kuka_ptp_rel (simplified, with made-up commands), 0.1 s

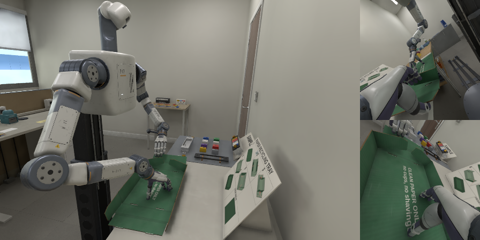R joints 4 41 -61 112 19 -39 6, 299 -73 15, 2 1 -100, 54 84 2, 92, tips 14 -5 125, 20 97 127, 3 107 125, -13 102 122, -28 102 104. L joints -37 57 -17 103 133 -46 -125, 199 227 58, 9 -47 -88, -17 86 -48, 62, tips 16 -6 124, 21 -84 125, 4 -84 125, -13 -84 122, -27 -87 109. Torso joints 864. Base. Camera 558 -808 588, -20 94 -26, 98 21 3

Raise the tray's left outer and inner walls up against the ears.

R: PTP_REL {A1 -0.04, A2 -0.03, A3 -0.01, A4 -0.11, A5 -0.06, A6 0.11, A7 -0.01}
R: GRIP(77.3)
L: PTP_REL {A1 1.97, A2 1.02, A3 -0.89, A4 1.84, A5 -0.79, A6 1.35, A7 3.06}
L: GRIP(58.9)
